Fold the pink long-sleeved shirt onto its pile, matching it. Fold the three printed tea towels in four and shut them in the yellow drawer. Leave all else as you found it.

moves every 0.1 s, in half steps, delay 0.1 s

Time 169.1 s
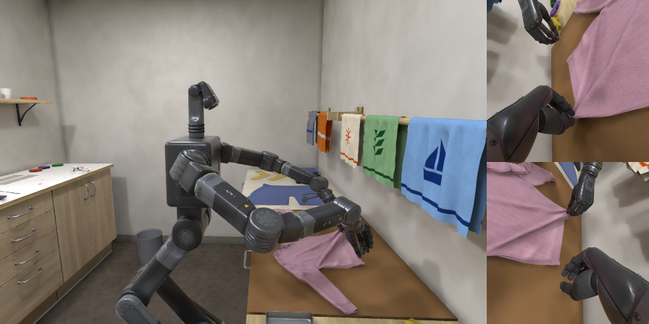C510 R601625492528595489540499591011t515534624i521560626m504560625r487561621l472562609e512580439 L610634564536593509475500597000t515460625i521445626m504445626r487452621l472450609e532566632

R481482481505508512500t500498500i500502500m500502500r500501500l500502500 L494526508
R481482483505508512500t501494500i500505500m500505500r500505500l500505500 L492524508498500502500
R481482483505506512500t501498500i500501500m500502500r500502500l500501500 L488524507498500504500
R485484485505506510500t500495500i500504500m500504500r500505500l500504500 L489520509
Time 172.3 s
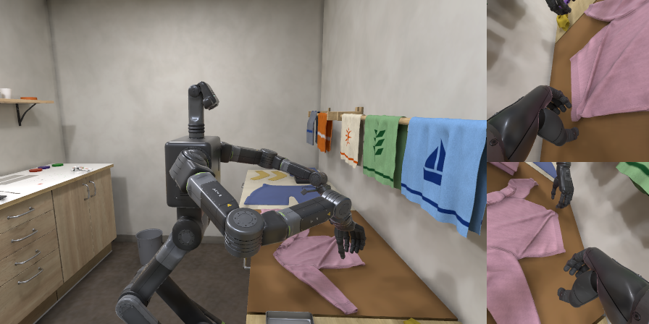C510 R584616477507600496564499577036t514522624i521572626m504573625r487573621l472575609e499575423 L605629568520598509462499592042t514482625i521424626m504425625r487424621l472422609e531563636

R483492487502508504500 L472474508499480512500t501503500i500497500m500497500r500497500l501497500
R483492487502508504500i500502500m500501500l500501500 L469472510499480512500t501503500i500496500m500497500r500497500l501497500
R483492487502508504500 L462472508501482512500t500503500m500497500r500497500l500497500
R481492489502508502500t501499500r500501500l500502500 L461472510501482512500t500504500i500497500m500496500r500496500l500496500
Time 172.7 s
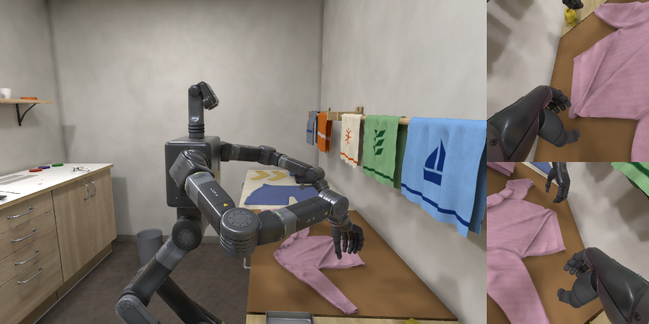C510 R581615474504600497568499573039t514520624i521574626m503574625r487574621l472576610e496574421 L599625570511599510450496587050t515485625i521420626m504421626r487420621l473418609e530559639

R481492489502508502500 L457474511499482510500i500497500
R483492489502508502500t500499500m501501500 L453474513499482510500t500504500i500496500m500497500r500497500l500497500
R485492491502508504500t500499500 L449472513499482512500r500498500
R485492491t500499500i500501500m500501500r500501500 L445472513499480512500t500504500i500497500m500497500r500497500l500497500
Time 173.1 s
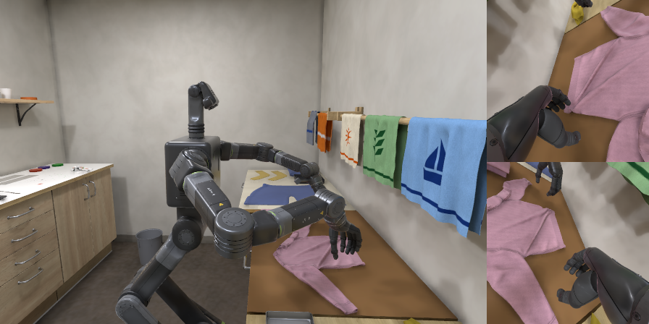C510 R578614472502600498572499569040t515519624i521574626m504574625r487575621l472577610e493573419 L591620572503599511441493580058t515489625i521416626m504417625r487416621l472414609e527555644

R488494493502504502500 L443474513499480512500r500497500l500499500e480478529
R490496493502504502500 L439474512499480512500t500504500i499497500m500496500r500496500l501500500e480478527
R492496494500504502500 L437474514501482512500l501499500e479480525
R494496496 L447478513501486510500i500498500l500499500e479486525
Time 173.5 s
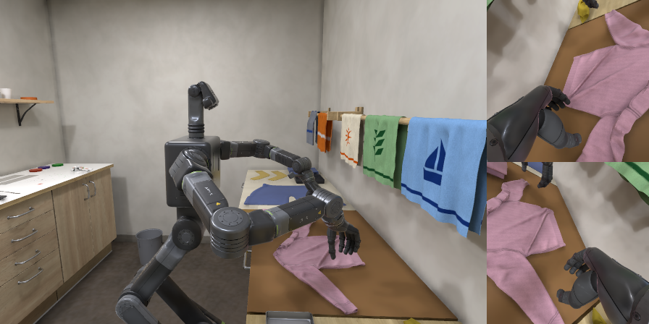C510 R576614470501600500574500567042t515519624i521575626m504575625r487576621l472577610e491572417 L580615574493599510431488572065t515493625i521413626m504413625r487412621l473413609e523552650

R494496498500502500500 Ll500498500
L488496503
hold
hold
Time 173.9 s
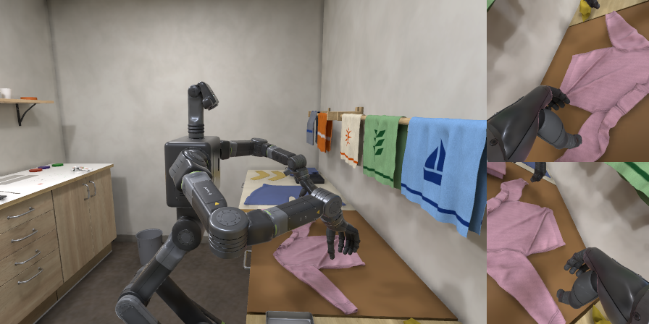C510 R575613470500600500575500566042t515519624i521575626m504575625r487576621l472577610e490571416 L574613575490599510428486568067t515495625i521412626m504412625r487412621l473411609e520550653

hold
R498498502
hold
R498498502
R498498502
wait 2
B504500500
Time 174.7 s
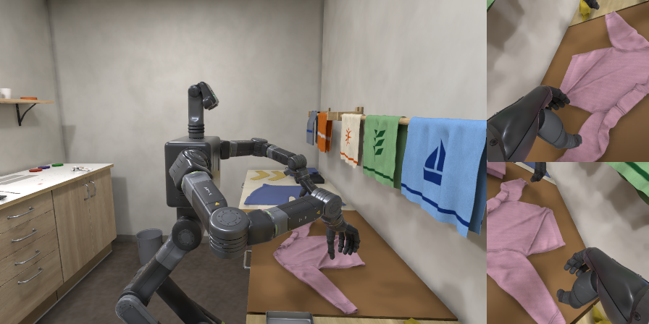C510 R575613470500600500575500566042t515519624i521575626m504575625r487576621l472577610e490571416 L574613575490599510429486569067t515495625i521412626m504412625r487412621l473411609e520550653

B515501500
B526502500
B531502499
B525501499
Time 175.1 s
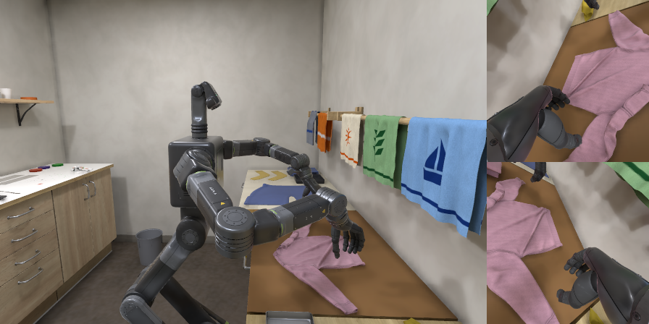C510 R581613470501600500575500566042t515519624i521575626m504575625r487576621l472577610e495571417 L580613575490599510429486569067t515495625i521412626m504412625r487412621l473411609e526550653

hold
hold
hold
hold
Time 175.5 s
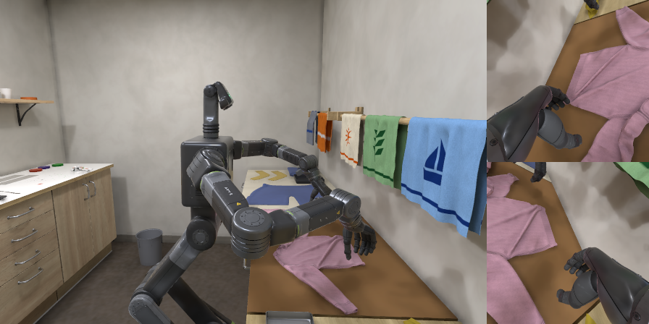C510 R587613470500600500575500566042t515519624i521575626m504575625r487576621l472577610e501571416 L586613575490599510429486569067t515495625i521412626m504412625r487412621l473411609e532550653

hold
hold
hold
hold
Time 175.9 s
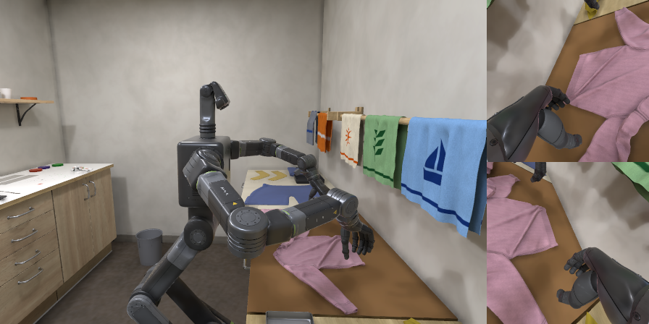C510 R587614470500600500575500566042t515519624i521575626m504575625r487576621l472577610e501572416 L586613575489599510429486569067t515495625i521412626m504412625r487412621l473411609e532550653

hold
hold
hold
R500500498500496500500 L473506484502496502500i500499500m500499500r500499500l499498499
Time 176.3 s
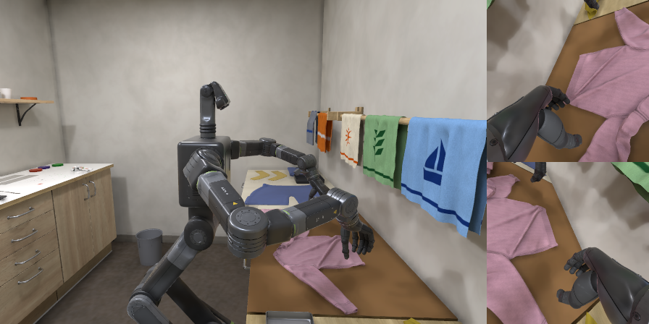C510 R586613470500600500575500566042t515519624i521575626m504575625r487576621l472577610e501571416 L586613575490599510429486569067t515495625i521412626m504412625r487412621l473411609e532550653

R498502496500494500500 L448512467504494506500t500502500i500498500m500498500r500498500l499497499
R496502492502490500500 L429518456504492508500
R493502488502488498500 L431518458506492508500i500498500m501498500r500498500l500496499
R493504484502484498500 L435520460506492508500l500497499
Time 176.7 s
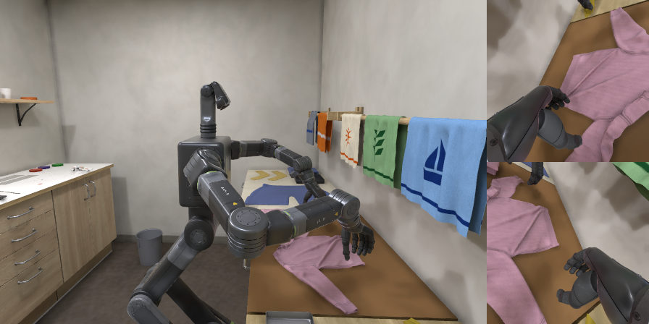C510 R586614469500600500572500569042t515519624i521575626m504575625r487576621l472577610e501572416 L577616569486598511427482565070t515496625i521410626m504410625r487410621l472410609e533551651

R493506482502482500500i500499500r500499500 L442518464506492506500t500502500i500498500m500498500r500498500l500497499
R493508482504480500500 L446518465504492506500
R493508482504478500500t500501500m500499500l500499500 L448520467504492508500l500498499e520508473
R491510481502476498500 L452520471504492508500m500499500e520508471
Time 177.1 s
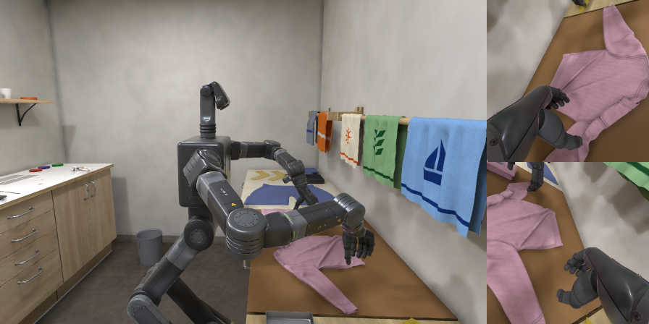C510 R585616466501600502563498577041t515519624i521575626m504575625r487575621l472577610e500572416 L566619562481597514424476561074t515498625i521408626m504409625r487408621l472407608e537553647

R491508481502476498500i500499500 L454520473506492508500t500502500i500498500m500498500r500498500l500498499e522508467
R491508481502476500500 L460520476506490508500
R493508480504476500500r500499500 L465522478506490508500t500502500m500498500
R493510480504476500500t500501500m500499500 L471522480504492506500
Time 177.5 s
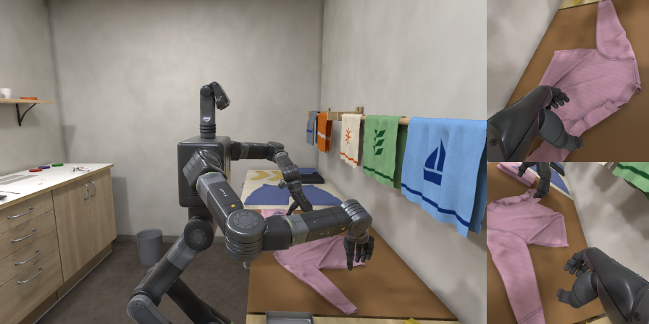C510 R584618461501600505548496587040t515519624i521574626m504574625r487575621l472577610e500573416 L557624556474595517422469554078t515500625i521407626m504407625r487406621l473408608e542555639

R493510480504478500500 L475522482504494506500
R493508482502478500500 L479522485l499497499
R493508482502478498500i500499500r500499500l501499500 L481524487502498502500
R493508482502476498500 L485524491
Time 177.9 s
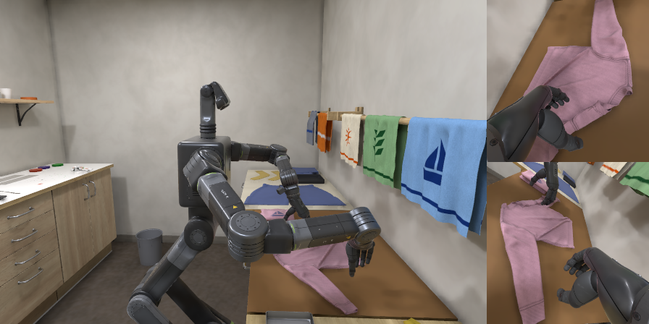C510 R583620458500600507536494593038t515520624i521574626m504573625r487574621l472576610e501574417 L553628553471594518421466551079t515500625i521407626m504406625r487406621l473406608e544558636

R491508481502476498500 L485524491
R491508481502476500500t500501500m500499500l500499500 L488524493
R493508480502478500500t500501500i500499500m501500500r500499500 L488522497
R493508480504478500500m500499500 L486520503
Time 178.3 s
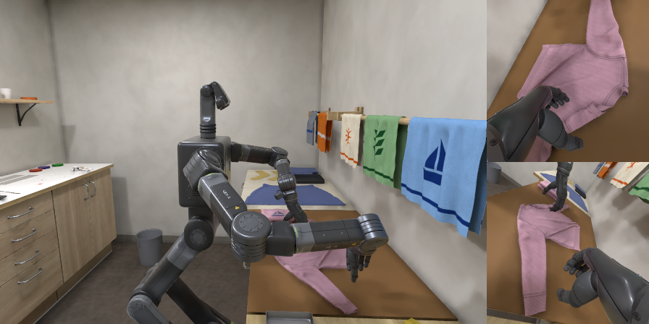C510 R582622454500600509521492597037t515520624i521573626m504573625r487573621l473575610e503575419 L551633551471594519421466551079t515500625i521407626m504406625r487406621l472405607e544561633

R493508482504476498500l500499500 L482518507
R493508482502476498500t500501500 L481514511
R493508480502476500500i500499500r500499500 L479510513
R493508480502478500500t500501500m500499500 L481504513
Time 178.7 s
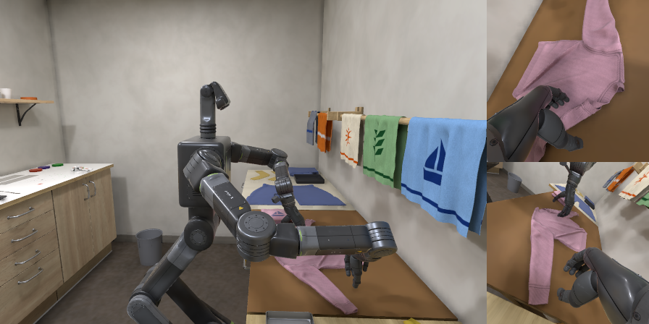C510 R581624450500599511506489599036t515521624i521572626m504572625r487573621l473574610e506576421 L548637552471594519421466551079t515500625i521407626m504406625r487406621l472405607e543564633

R493508480502478500500 L481502515
R493508482502478500500 L479500513
R493508484502480500500l500499500 L479500515e495496510
R493506486502482500500t500501500 L477498515
